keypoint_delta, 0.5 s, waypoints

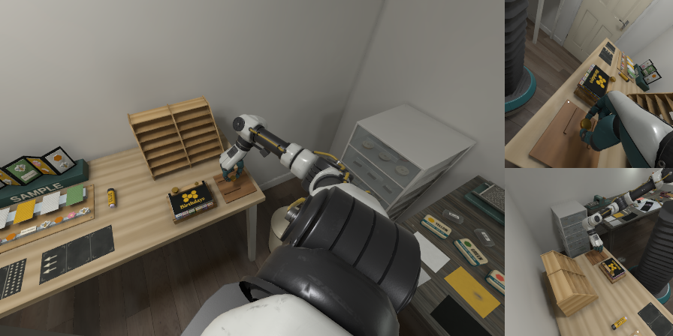R -76 640 526, 0 100 0, -88 0 -48, 9, tips 15 31 124, 16 64 125, 7 44 64, -10 41 57, -21 41 52. Base. Head -55 48. Camera 710, 0 74 67, 100 0 0

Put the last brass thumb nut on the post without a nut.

R419462486489499501513499499t502512497i502488497m500500498r499502498l500501499 B500500500
